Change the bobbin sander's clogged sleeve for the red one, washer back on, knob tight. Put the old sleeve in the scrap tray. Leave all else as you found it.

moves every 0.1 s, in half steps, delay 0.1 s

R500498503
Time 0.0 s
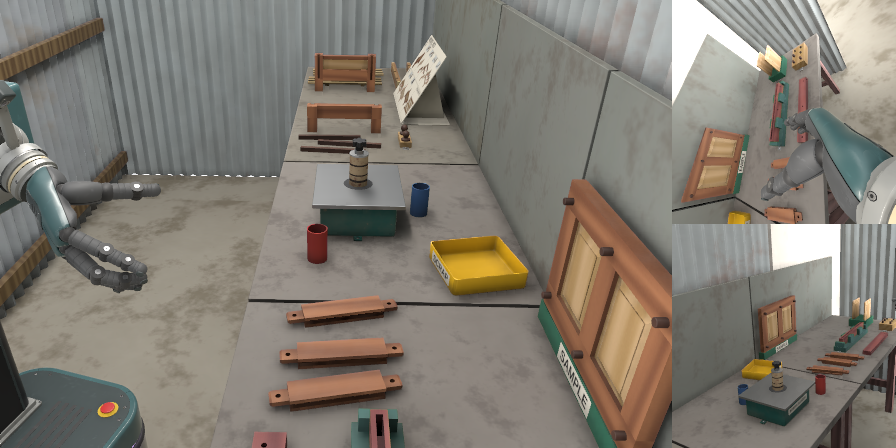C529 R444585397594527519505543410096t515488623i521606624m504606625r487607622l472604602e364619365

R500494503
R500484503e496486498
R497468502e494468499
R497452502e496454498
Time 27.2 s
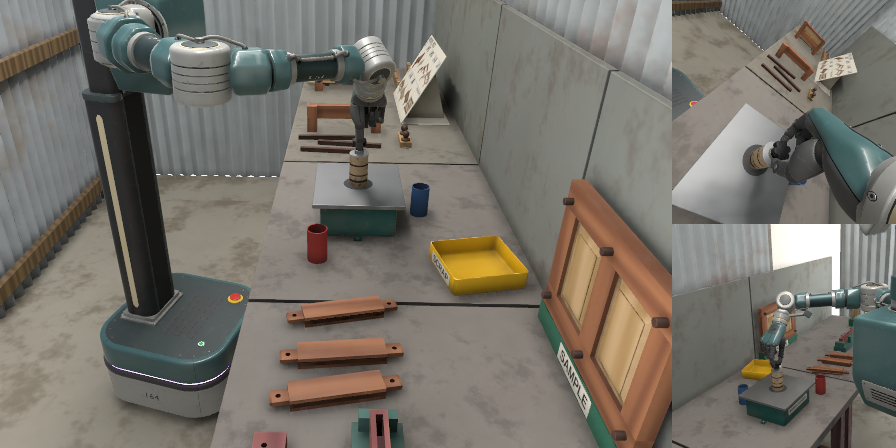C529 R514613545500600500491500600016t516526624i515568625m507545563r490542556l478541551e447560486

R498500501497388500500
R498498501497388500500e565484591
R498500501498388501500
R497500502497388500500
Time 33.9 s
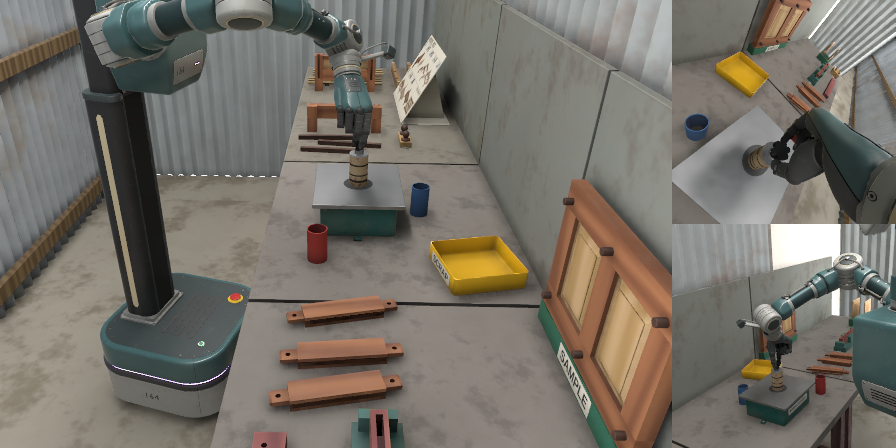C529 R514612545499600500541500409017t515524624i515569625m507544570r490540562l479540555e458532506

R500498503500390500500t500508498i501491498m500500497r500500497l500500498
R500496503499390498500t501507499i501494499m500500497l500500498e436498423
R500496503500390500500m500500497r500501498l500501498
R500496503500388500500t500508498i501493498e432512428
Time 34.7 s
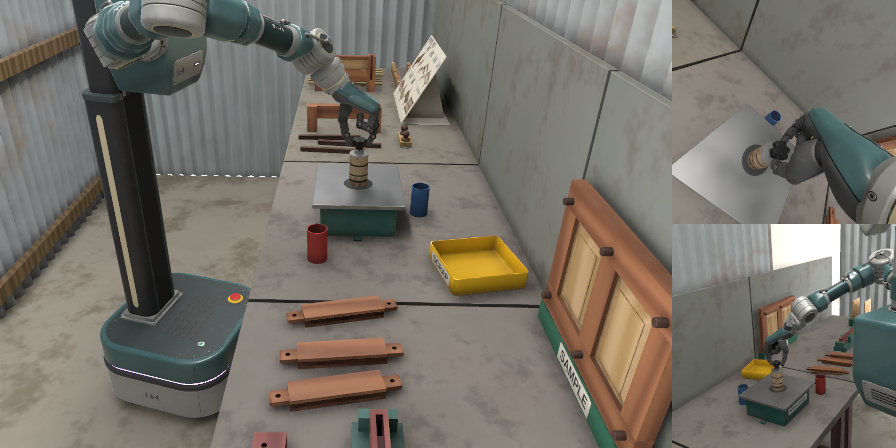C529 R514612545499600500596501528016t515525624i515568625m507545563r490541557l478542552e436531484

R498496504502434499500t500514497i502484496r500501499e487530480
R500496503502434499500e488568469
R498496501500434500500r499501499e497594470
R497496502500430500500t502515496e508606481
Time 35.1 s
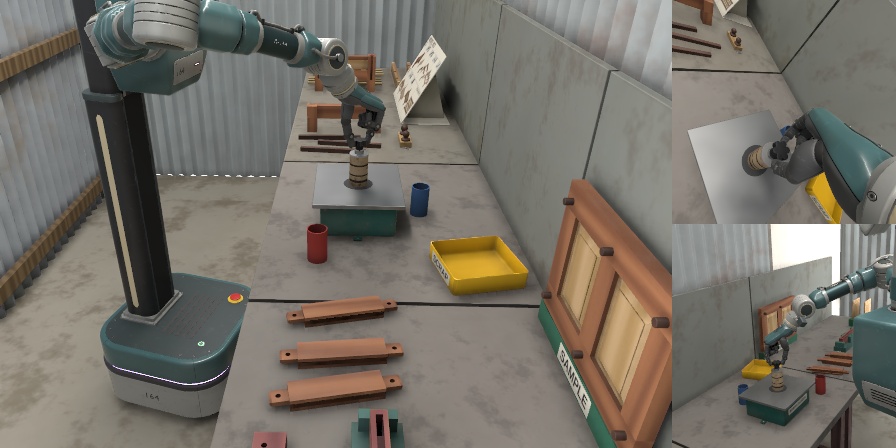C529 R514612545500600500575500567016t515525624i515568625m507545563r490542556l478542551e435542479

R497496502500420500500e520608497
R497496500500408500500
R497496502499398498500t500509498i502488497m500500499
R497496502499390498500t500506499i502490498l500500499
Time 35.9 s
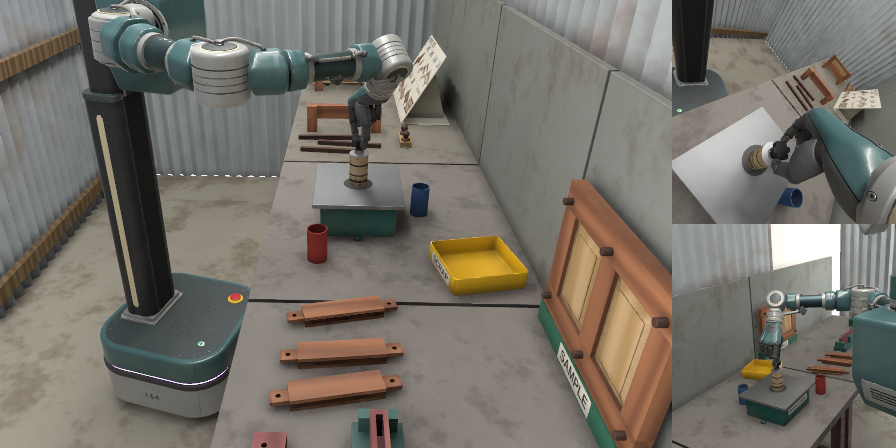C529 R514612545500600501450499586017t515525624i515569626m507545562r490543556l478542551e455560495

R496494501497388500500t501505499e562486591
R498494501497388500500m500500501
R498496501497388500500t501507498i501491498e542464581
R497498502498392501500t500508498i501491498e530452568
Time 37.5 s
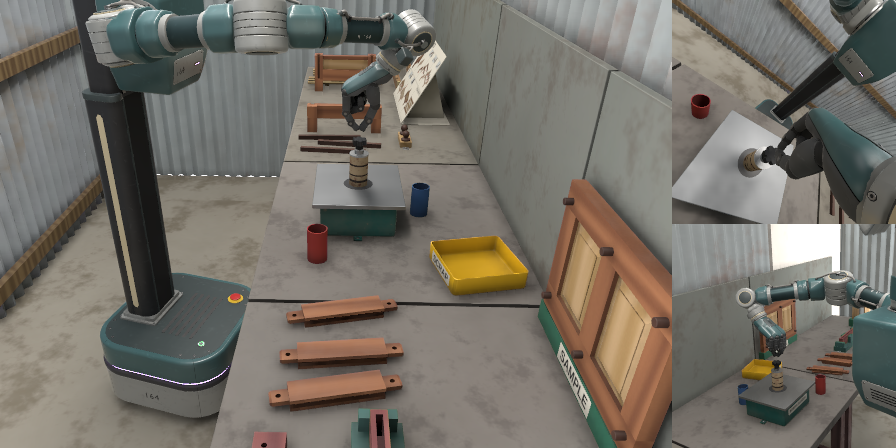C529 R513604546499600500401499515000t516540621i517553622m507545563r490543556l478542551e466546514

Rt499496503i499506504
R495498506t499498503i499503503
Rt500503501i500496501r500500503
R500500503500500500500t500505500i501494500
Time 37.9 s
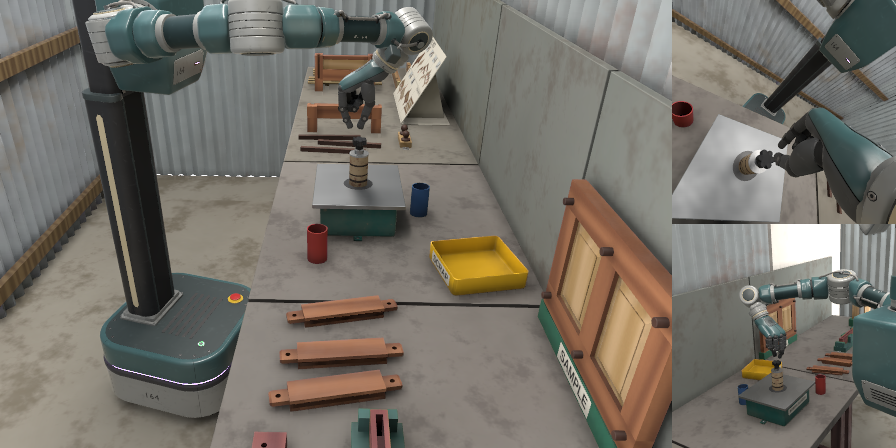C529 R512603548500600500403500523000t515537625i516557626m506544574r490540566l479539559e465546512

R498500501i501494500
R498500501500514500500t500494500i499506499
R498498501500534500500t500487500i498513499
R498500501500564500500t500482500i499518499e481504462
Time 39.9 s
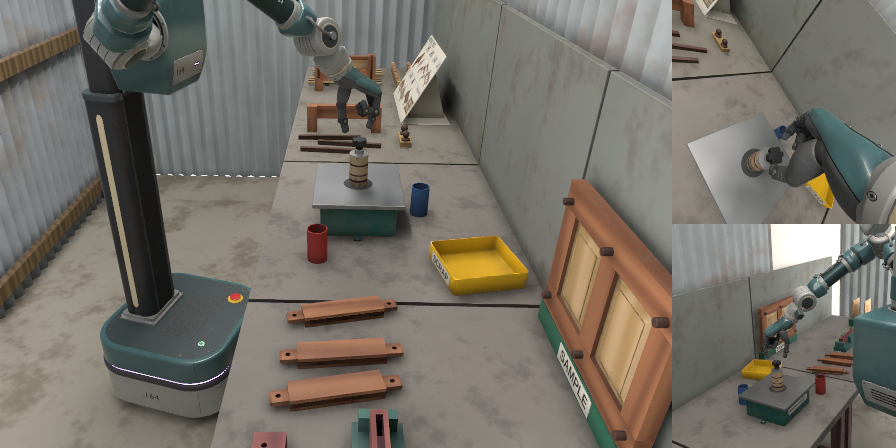C529 R512604547500600500589501545028t515517625i515576626m506544575r490540566l479539560e435509497

R500502500500552500500e508502507
R501500502500556500500e511522489
R501500502500558497500e516536478
R501498502500568497500e525546480
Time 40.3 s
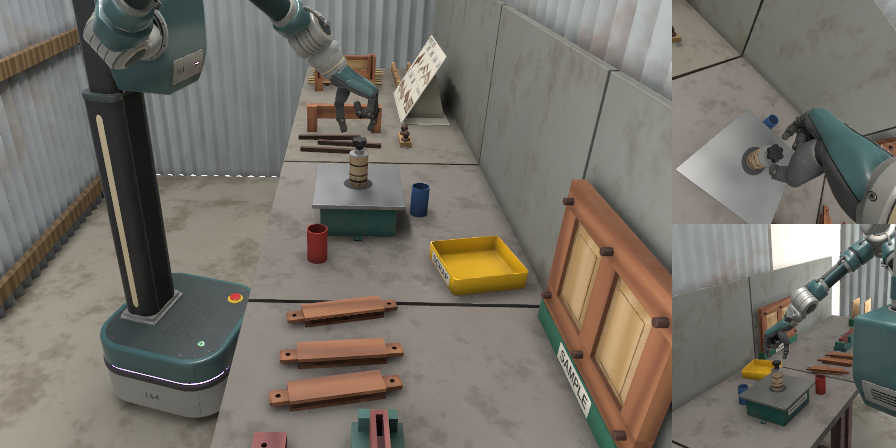C529 R513604546499600500600501506028t515517625i515576626m506544575r490540566l479539560e437509498

R501500502500588500500e544562489
R501500502500606500500e561558514
R501502502500614500500
R500502503500614500500
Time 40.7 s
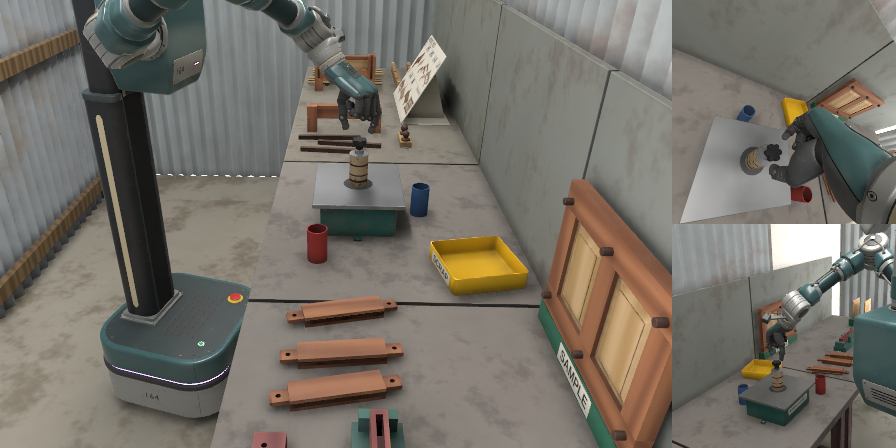C529 R513605546500600500582500443028t515517625i515576626m506544575r490540566l479539560e447519500

R498500501500614500500e561506582
R498502501500614500500e558530566
R498502501500614500500
R498504501501614502500
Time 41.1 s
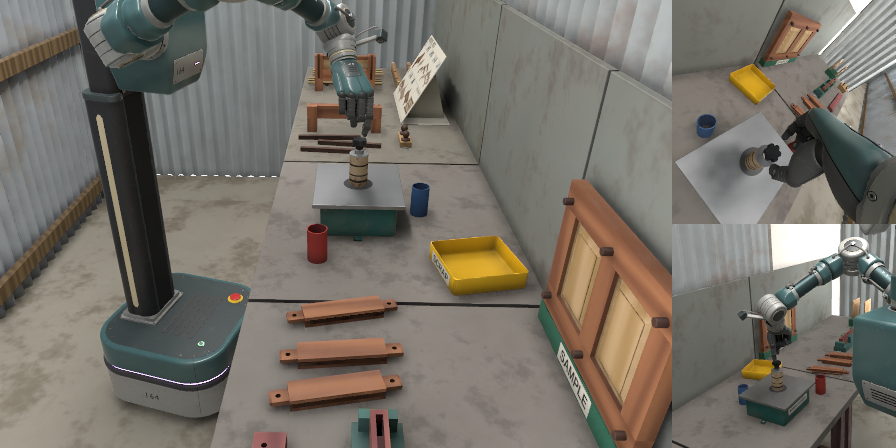C529 R513605546500600500517500401028t515517625i515576626m506544575r490540566l479539560e458524513

R500500500501614502500e540534555
R498508501500594500500
R498522501500552500500
R498534501500516500500
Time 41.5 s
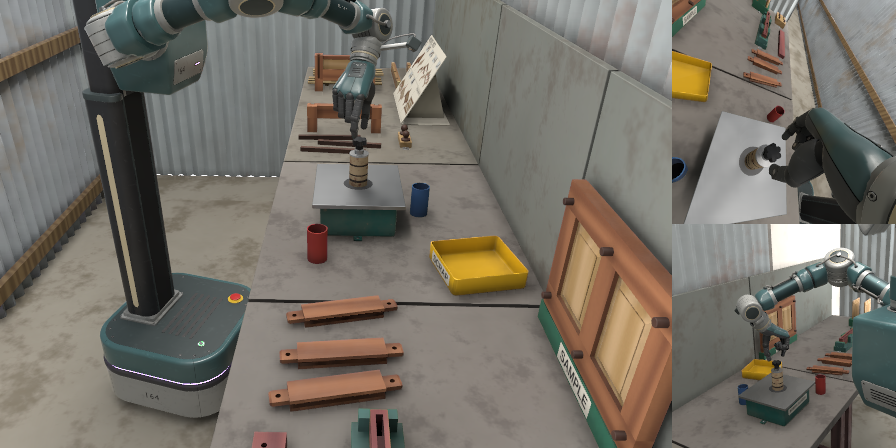C529 R514607546500600500456500410028t515517625i515576626m506544575r490540566l479539560e464530521

R498536501
R498526501
R500514503500500500500
R500502503
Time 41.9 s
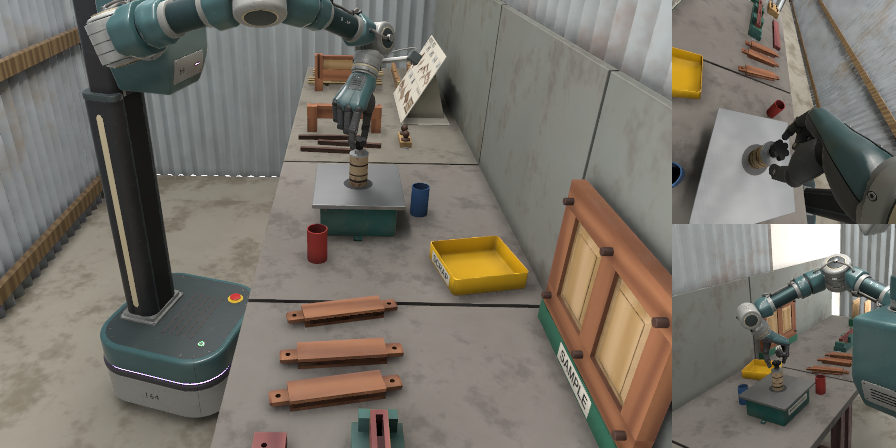C529 R513613545500600500456500410028t515517625i515576626m506544575r490540566l479539560e465534521

hold
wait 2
Rt500507500i500494500
hold
Rt500507500i500494500
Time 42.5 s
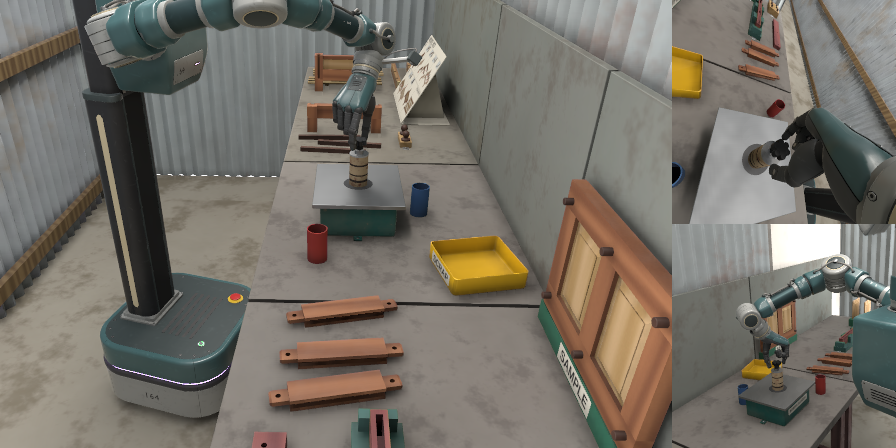C529 R514612546500600500456500410023t515521625i515574626m506544575r490540566l479539560e465534521

Rt500505500i500494500
Rt500505500i500494500
Rt500505500i500494500
Rt500501500i500498500
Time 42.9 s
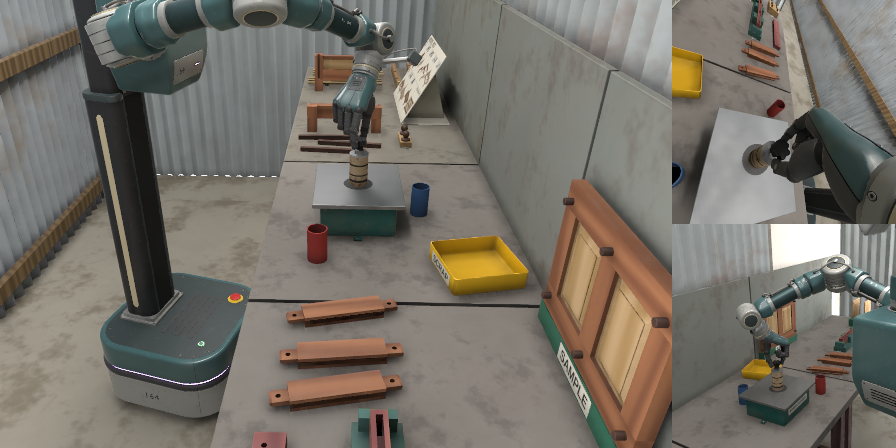C529 R514612546500600500456500410015t515526625i515569626m506544575r490540566l479539560e465534521

Rt500507498i501491498m500500499r500500499l500500499
Rt501515495i502484495m500500497r500500497l500500498
Rt502520493i503479492l501500497
R497500502500490500500i503480493m500500497r500500497
R497498502500470500500t501514496i502485496m500500497r500500497l501501497
R497498502500442500500t500509498i501491498m500500497e487476487
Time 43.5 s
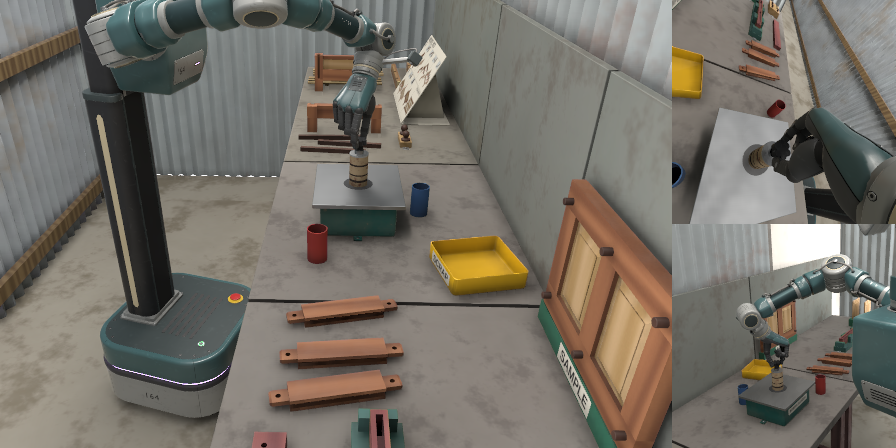C529 R514613545500600500460500409011t516529624i516566625m506544571r490540563l479539557e465533520

R498498501499416498500i501490498m500500497r500500497l500500498
R498498501499398498500i501489497m500500497l500500498e470486445
R501498502499390498500t499510498m500500497r500501497l500500498
R501498502500388500500t499512497i502486496m500500497l500501498
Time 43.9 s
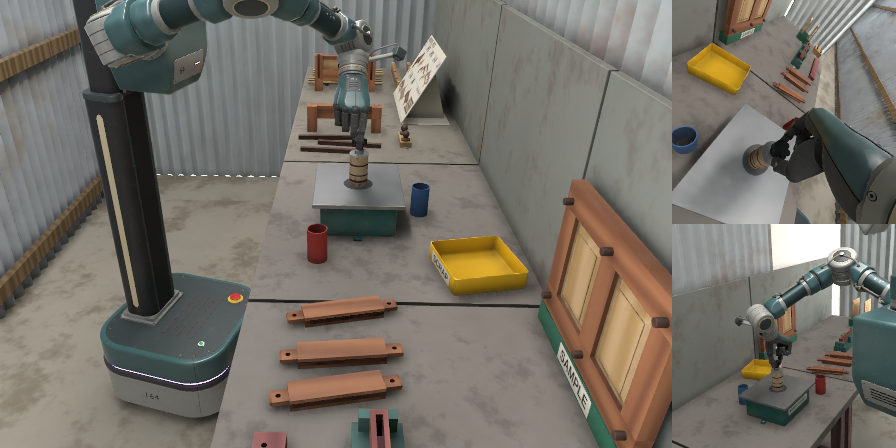C529 R513613545500600500518500402012t516528624i515567626m506544567r490540559l479539554e459529511

R500498503497388500500t500513496i502486496m500500497r500501498e450488428
R500498503497388500500t501514496r500501498l500501499
R500498503499388498500i502485496m500501498l500501499e436498423
R500498503500388500500t502515496i503484495r499501499
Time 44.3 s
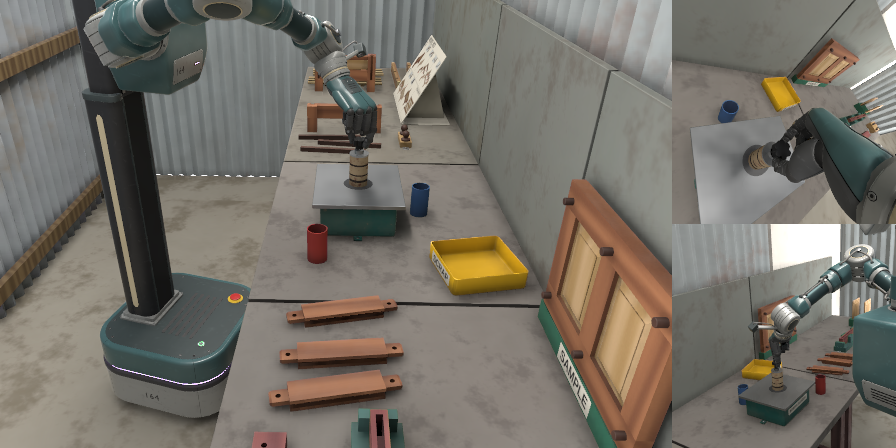C529 R514613545500600500582500443012t515529624i515566625m506544564r490542557l478541552e448527496

R500498503500388500500t502516495i503483495r499501499l500501499e436510433
R500498503500396500500t502518495i503481494
R500498503500414500500
R498498504500428500500t501520494i503480494e477500483
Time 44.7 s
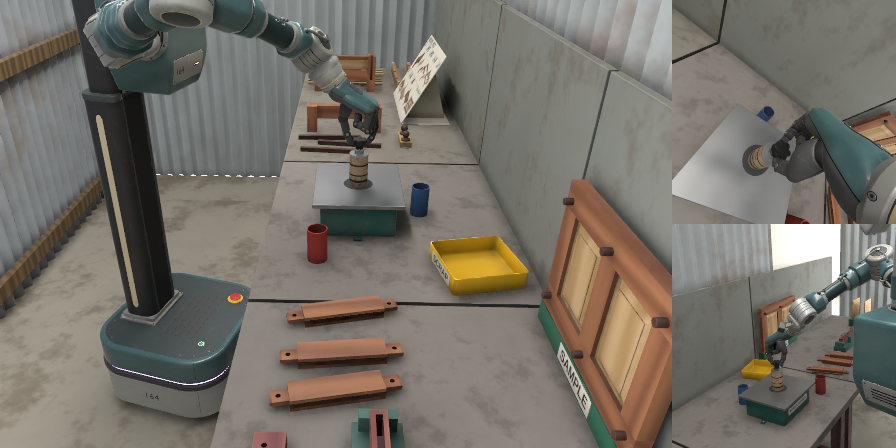C529 R513613545499600500600501505012t515528624i515566625m506545563r490542556l478542551e439528487

R498498504500436500500r500501500
R500498503499438498500t502517495i503482495e490534477
R500498503499438498500t502511497i502488497e490572465
R498498501500438500500t502509498i502492498e495598464
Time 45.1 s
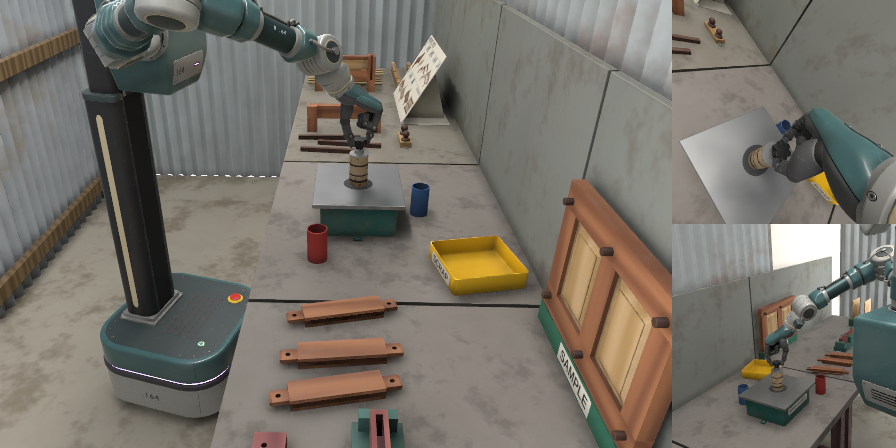C529 R514612545500600500584500554012t514528624i515565626m506545563r490543556l478542551e435535481

R497500502500434500500e499606473
R497500502500424500500i501491498e515614491
R497500502500412500500
R498500501500400500500
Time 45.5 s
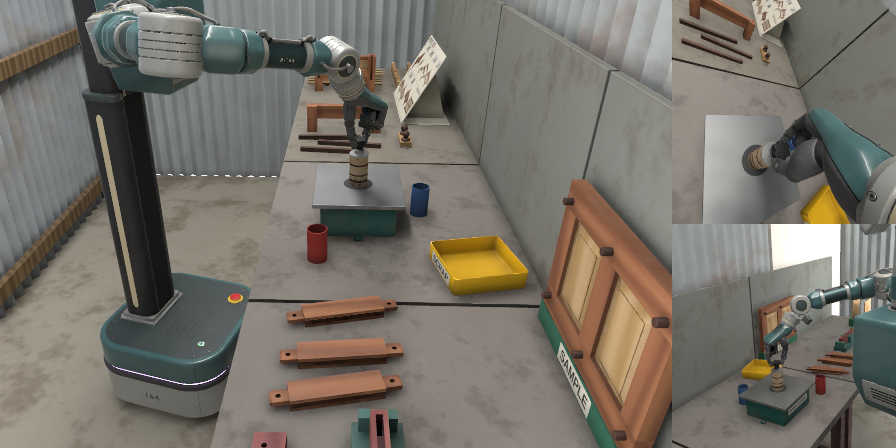C529 R514612545500600500550500587013t515528624i515566626m506545563r490543556l478542551e438555479

R497500502499392498500t501511497i502488496
R497498502499388498500t500509498i501490497
R497498502497386500500
R497496502497386500500t501509498e579494586
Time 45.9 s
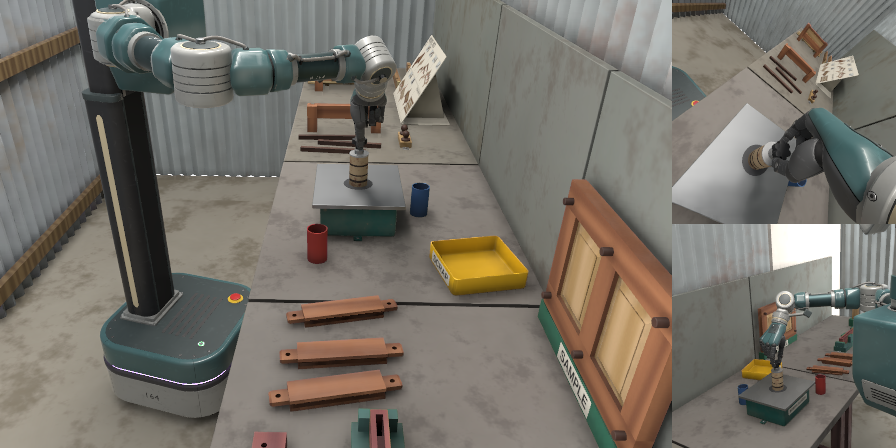C529 R514612545500600500488500599012t515528624i515566625m506545563r490543556l478542551e447560486

R497496502497386500500t501510498i502489498
R498494501497388500500t501513497i502488497e565482591
R498494501498388501500t501515496i502486496e554478590
R498494501497388500500t502517495i503484495e545466581
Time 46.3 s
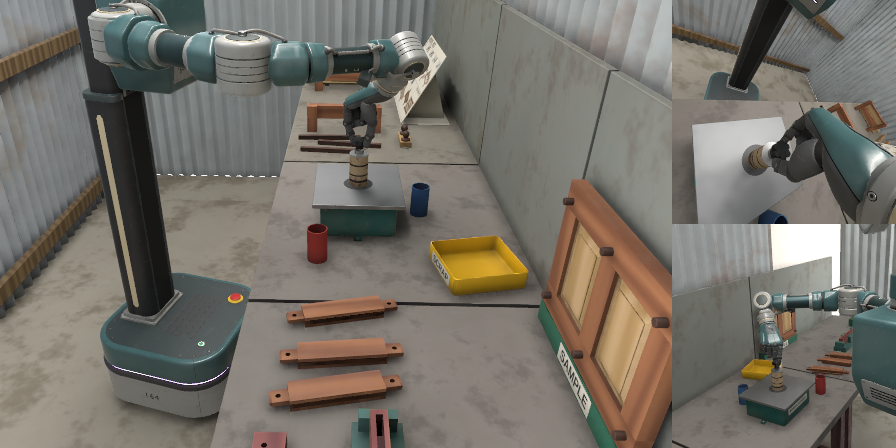C529 R514612545500600501422500562013t515528625i515566626m506545563r490543556l478542551e461559503

R498492501497390500500t502519494i503482494e531454570
R498494501497422500500t502521493i503480493e518464547
R498498501497464500500
Rt502518494i503482494
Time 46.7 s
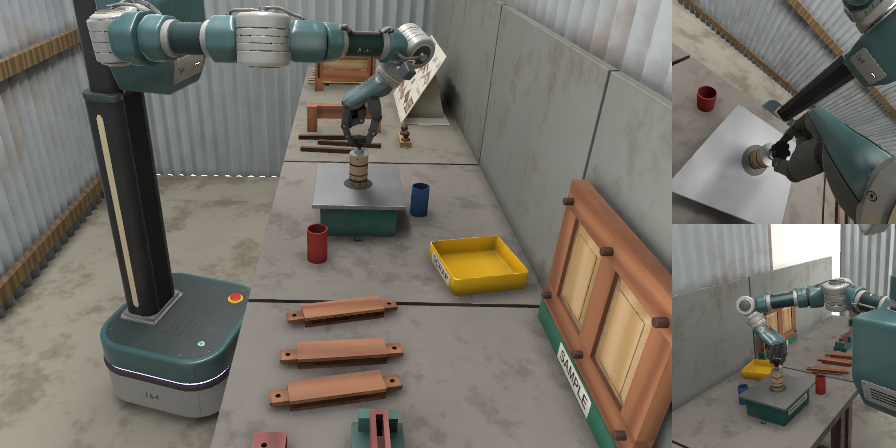C529 R514611545500600500400500495011t515529624i515565625m506545563r490543556l478542551e467551516

R498500501500500500500t501512497i502488497
Rt501509498i501491498
hold
hold
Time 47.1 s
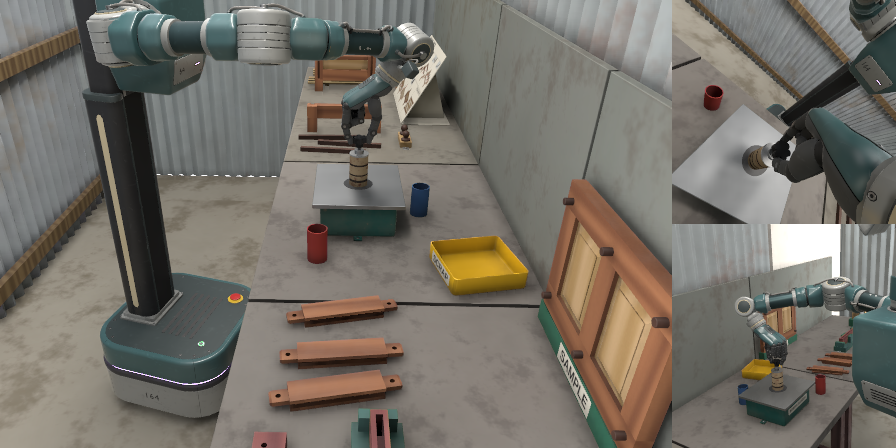C529 R514611545500600500400500494012t515528624i515566626m506545563r490543556l478542551e467551516

R497484502e500488503
R497470502500504500500e502476506
R498462504499516498500e498474501
R495468506500530500500e494486492
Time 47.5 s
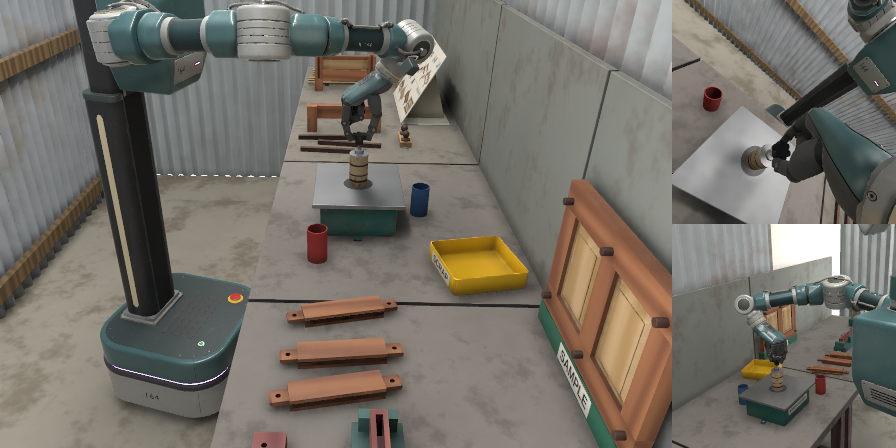C529 R514608545500600500400500496013t515528624i515566626m506545563r490543556l478542551e467547516

R489476511500540500500e491494482
R482484519500542500500e488500474
R480496523500542500500e486500473
R478506524500540500500
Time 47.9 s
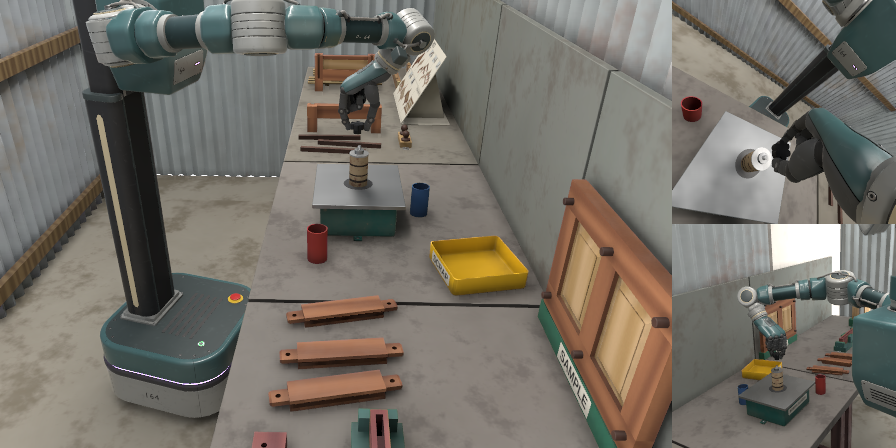C529 R512603548500600500402500522013t515528624i515566626m506545563r490543556l478542551e464546511

R479514521500540500500t502511497i502490497
R479518521502542499500t501510498i501491498
R480520520503542500500
R483520521503540500500i501490497e481506469
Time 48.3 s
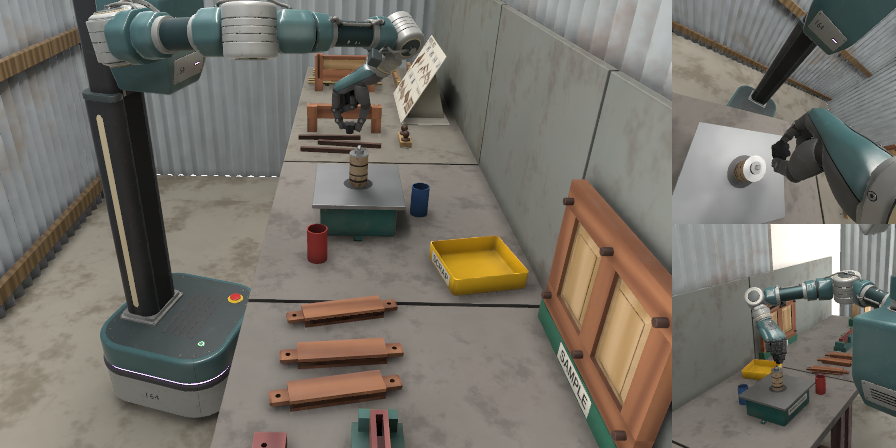C529 R508606552500600500413501549012t515528624i515566626m506545563r490543556l478542551e461548504

R483520521500540500500t501509498
R483520518500542500500t501510497i502489497
R483522518500542500500i501491498
R485524517502540499500t501511497i501490497
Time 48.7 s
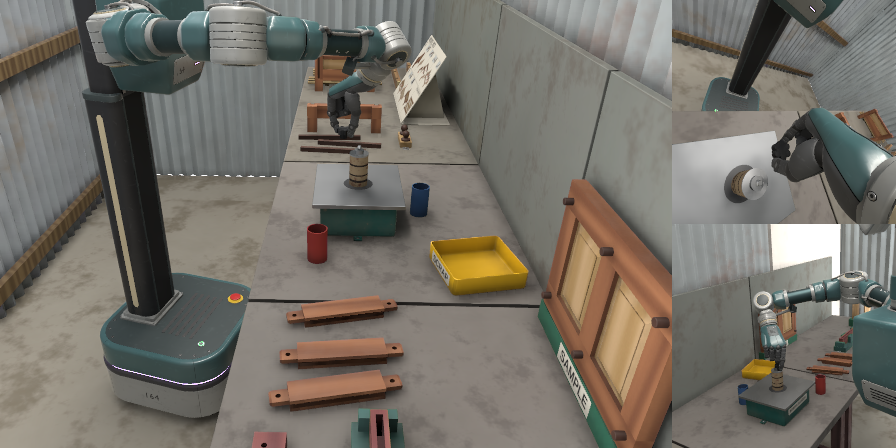C529 R505610555500600500428500569012t515528625i515566625m506545563r490543556l478542551e458548499

R485526517500540500500t501509498i501491498
R487526515500542500500e475502471
R488526514500542500500
R488526514502540499500t501510497i502489497
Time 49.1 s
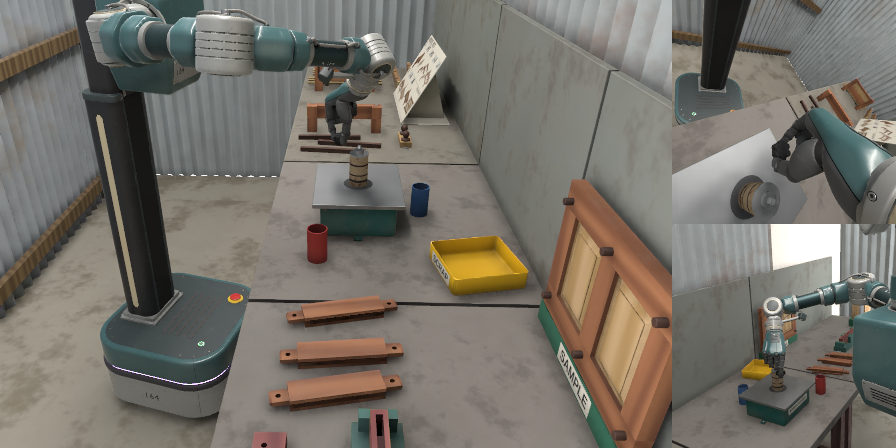C529 R502616558500600500454500589012t515528624i515566625m506545563r490543556l478542551e452550492

R489530511502540499500t501509498i502490498
R490530510500540500500
R493530508500540500500e480500480
R495530506500542500500e482496483
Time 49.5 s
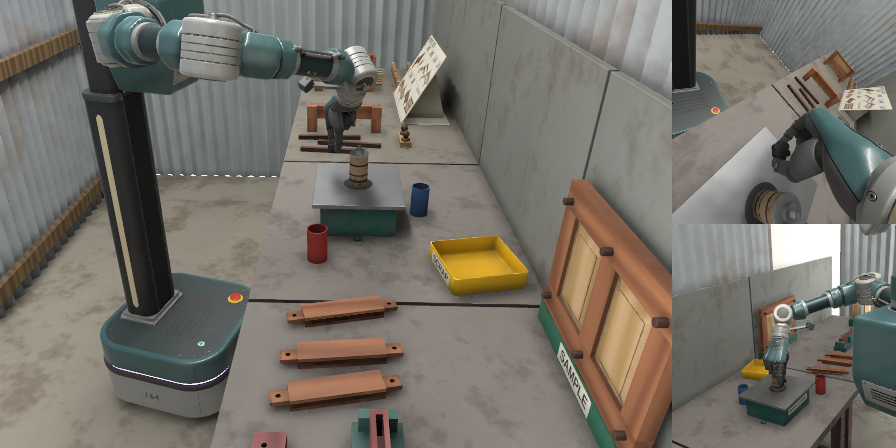C529 R500622560499600500480500598013t515528624i516566626m506545563r490543556l478542551e447551487

R496530505502542499500e483498485
R496530505502538499500
R498532504499526498500
R500530503499514498500
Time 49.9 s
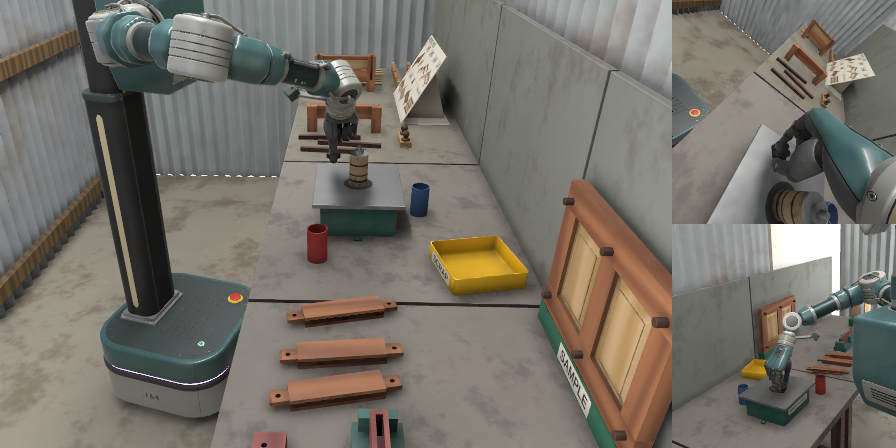C529 R499628561500600501507499600013t515528624i516566626m506545563r490543556l478542551e445550485

R500520503
hold
R498500501
hold
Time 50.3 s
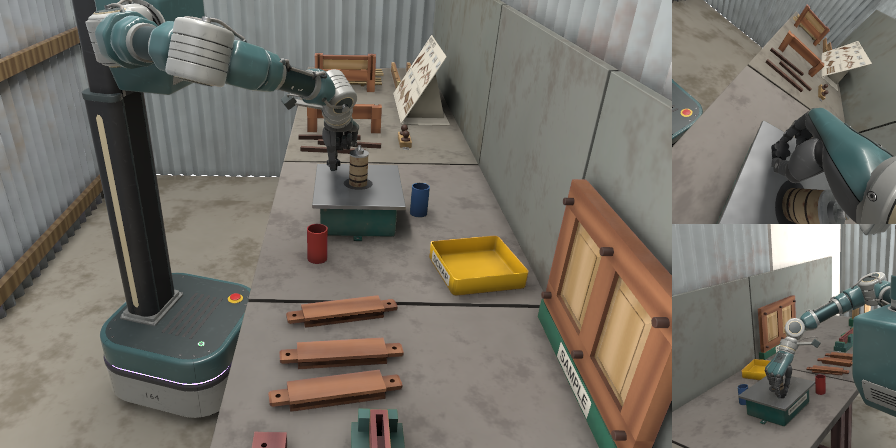C529 R499632561500600500511500599013t515528624i516566626m506545563r490543556l478542551e445552485

hold
R498502501
R498506501
R498510501
R500510503
R500510503
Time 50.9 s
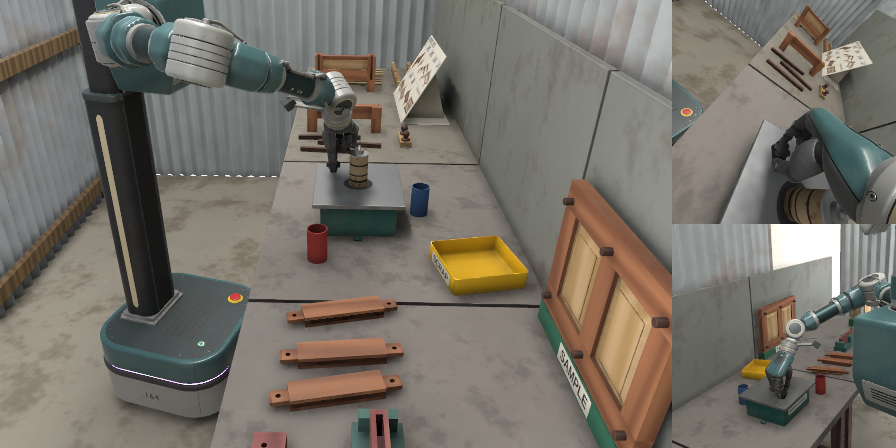C529 R499633561500600500511500599013t515528624i516566626m506545563r490543556l478542551e445553485

R500510503
R498498501t502511497i501490497
R498498501t502512497i501489497
hold
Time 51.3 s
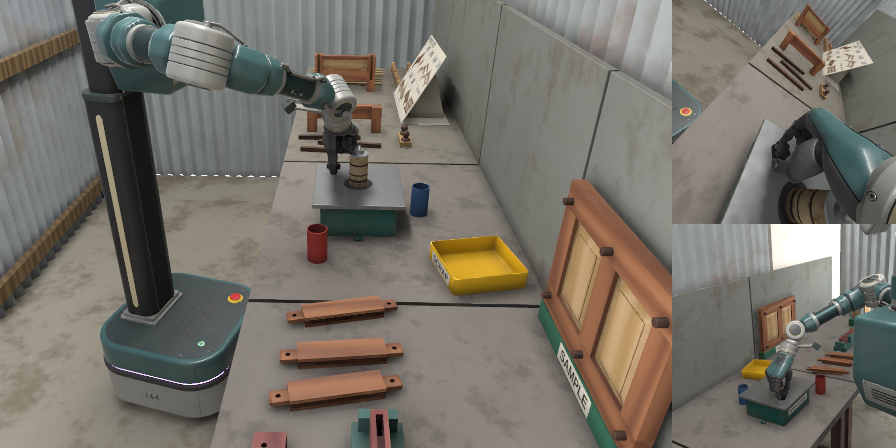C529 R499634561500600500511500599013t515528624i516566626m506545563r490543556l478542551e445553485

hold
Rt501512497
hold
Ri501490497
Rt500507499i500496499
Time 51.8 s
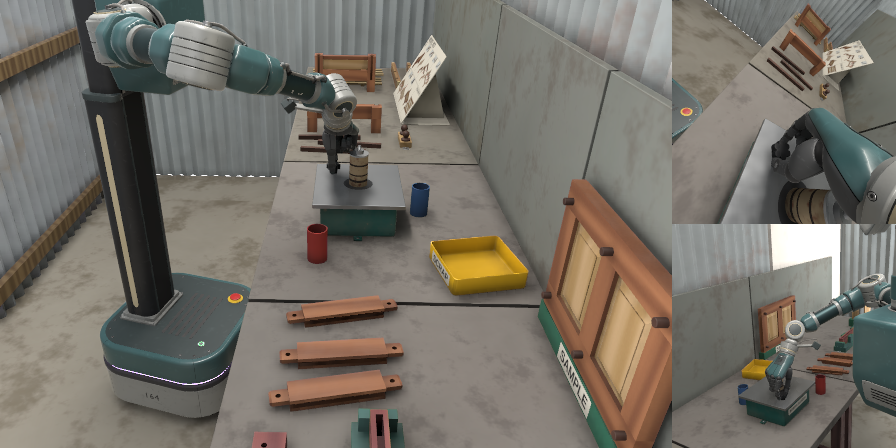C529 R499634561500600500511500599012t516528624i515566626m506545563r490543556l478542551e445553485

Rt500493502i499513502m500499503r500499501l500500501
Rt500476502i499526501m500499504r500500503
Rt499464499i501533499m500498508r500499505l501498505
Rt500469497i501527496m500500509r500498507l501498506
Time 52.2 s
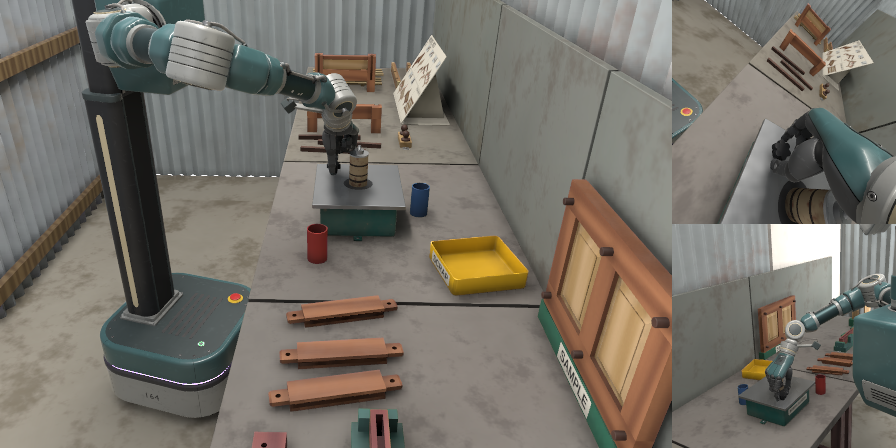C529 R499634561500600500511500599036t515514627i514585627m506544566r490543558l478542552e445553485

Rt500481497r500499504l500499503
Rr500500502l500500502
Rm500500501r500500502l500500502
hold
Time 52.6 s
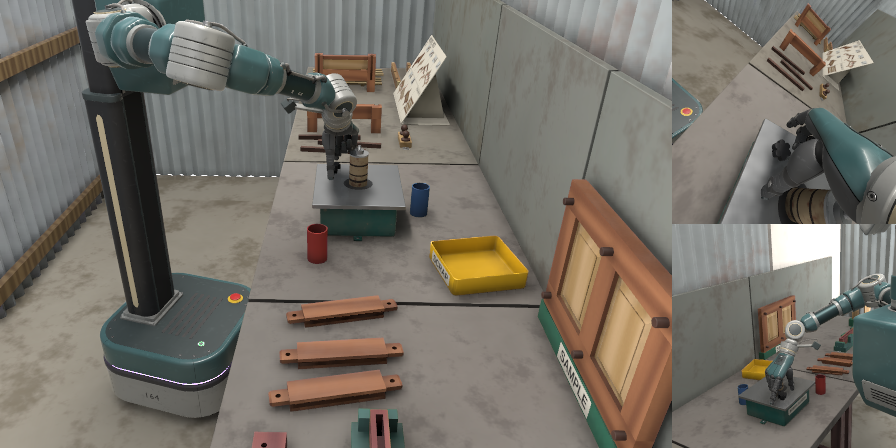C529 R499634561500600500511500599071t515488623i515605624m506544574r490541563l478540557e445553485

hold
Rr500499501l501500501
hold
R498494501t500508501i500490502r500499501l501499501
R497478502500504500500t500514501i500485501
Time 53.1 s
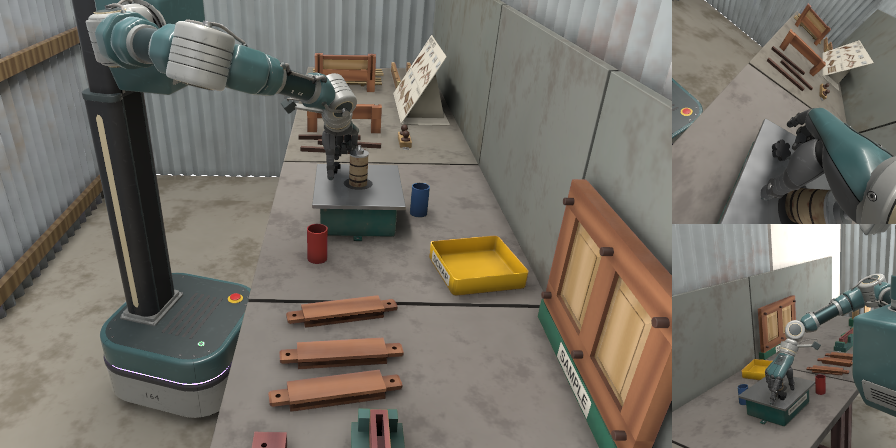C529 R499634561500600500511500599071t515488623i515605623m506544574r490540565l479540559e445553485

R497464502500508500500t500515499i500483495
R500462503500520500500t500512494i500487489
R503472500500532500500t500512487i501488484e485458494
R503478498500538500500t500511485i501490488
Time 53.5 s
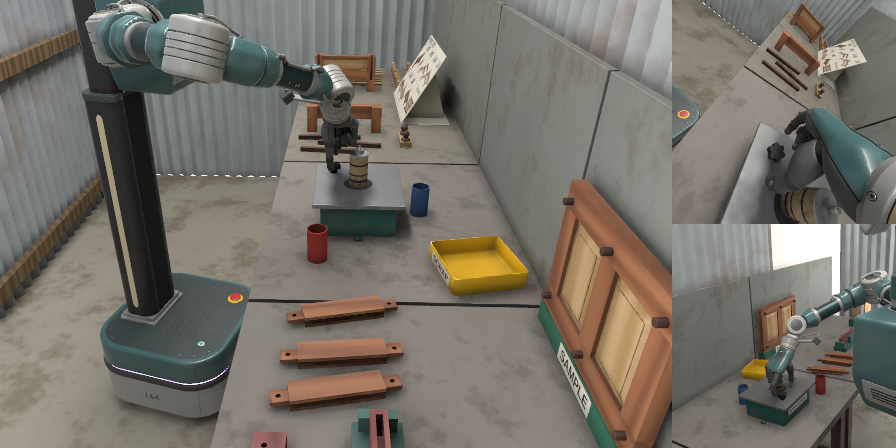C529 R499628561500600500517500598044t515505622i515585619m506544574r490540566l479539559e443549484

R505478496500540500500t501510489i502490494
R504480495500540500500t501511494i501492499
R505480494500540500500t500503498i500499499
R507482492500540500500t500502499i500498500e493454510
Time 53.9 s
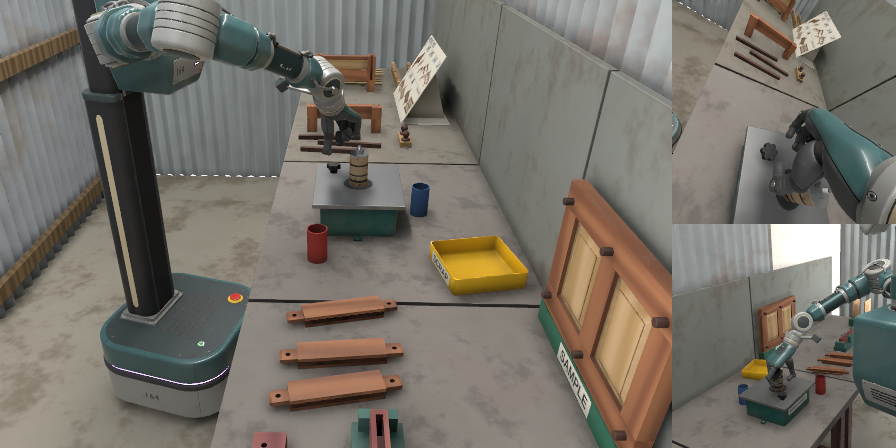C529 R501624559500600500546500589022t516521607i517571608m506544574r490540566l479539559e440536484

R510482493500540500500t500502500e494458512
R511484491500540500500e495460514
R510486490500540500500t501503500i500499500e495466514
R510486490498540501500t501504499i501495499m500500499r500500499l500500499e494484502
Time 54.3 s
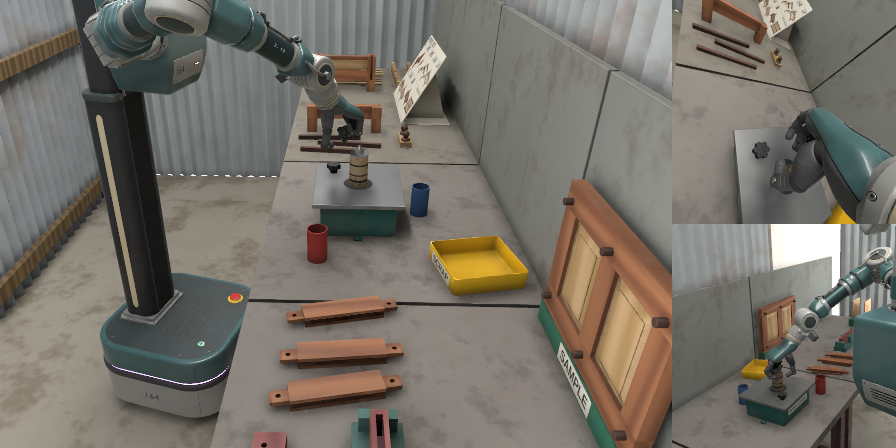C529 R503620557500600500569500573019t516523607i517570608m506544574r490540566l479539559e439528487

R510486490500542500500t500501500i500499500m500500501r500501500l500501500e491508489
R511486489500542500500t500503499i500497499m500500499r500500499e491528479
R510490487500542500500t500499500i500502500m500500501r500500501l500500501e493538478
R512490486500540500500e497536482
